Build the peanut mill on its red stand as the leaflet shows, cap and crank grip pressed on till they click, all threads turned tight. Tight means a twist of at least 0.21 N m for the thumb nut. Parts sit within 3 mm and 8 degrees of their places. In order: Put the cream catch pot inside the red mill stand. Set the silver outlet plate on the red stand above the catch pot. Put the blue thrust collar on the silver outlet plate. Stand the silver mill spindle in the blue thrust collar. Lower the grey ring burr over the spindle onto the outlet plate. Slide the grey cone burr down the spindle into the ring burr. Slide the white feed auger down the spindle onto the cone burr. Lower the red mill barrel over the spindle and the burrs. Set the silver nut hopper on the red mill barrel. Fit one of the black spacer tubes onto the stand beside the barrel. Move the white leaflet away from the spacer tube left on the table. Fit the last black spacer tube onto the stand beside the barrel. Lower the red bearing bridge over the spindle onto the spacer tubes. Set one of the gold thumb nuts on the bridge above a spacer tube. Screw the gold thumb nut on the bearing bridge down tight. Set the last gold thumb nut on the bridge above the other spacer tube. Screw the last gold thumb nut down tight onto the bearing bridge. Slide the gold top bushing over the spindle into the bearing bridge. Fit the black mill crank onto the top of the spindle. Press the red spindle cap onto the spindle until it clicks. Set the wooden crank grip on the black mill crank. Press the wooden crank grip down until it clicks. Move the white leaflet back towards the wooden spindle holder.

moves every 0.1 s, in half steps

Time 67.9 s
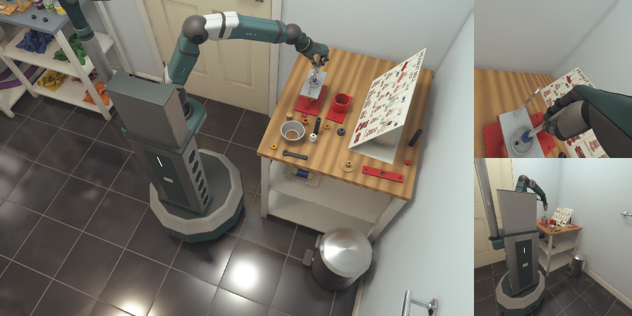C559 R571784533507600504599492513000t516539624i525553626m506553625e455712508

R500510500t499508497i498494497
R498520499
R498524499
R498518499
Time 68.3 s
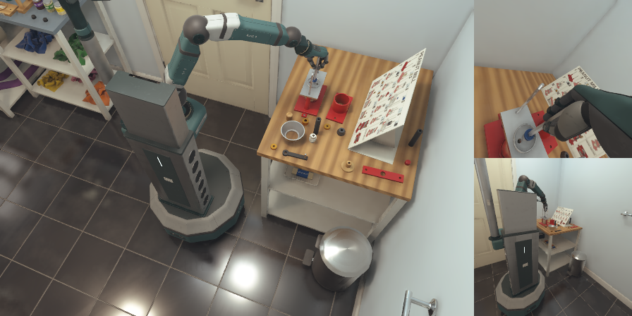C559 R571787533507600504599493513000t515538624i524553625m506553625e456712508

R500508500
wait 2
Rt500506499i499496499m500497499
Rt500502500i499499500m500499500
Rt500499500i500501500m500501500
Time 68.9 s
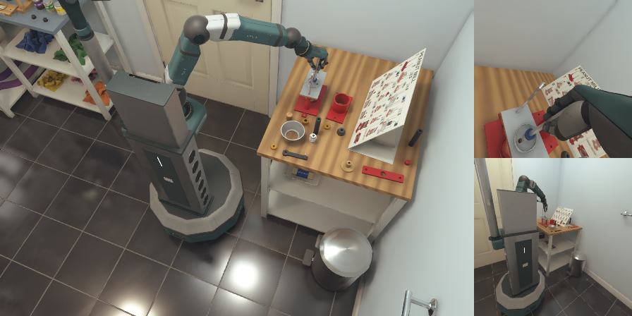C559 R571788533507600504599492513001t515538624i524553626m506554625e456712508

Rt500497500i500503500m500503500
Rt500495500i500505500m500505500
Rt500489500i500513500m500513500
Rt500492500i500512499
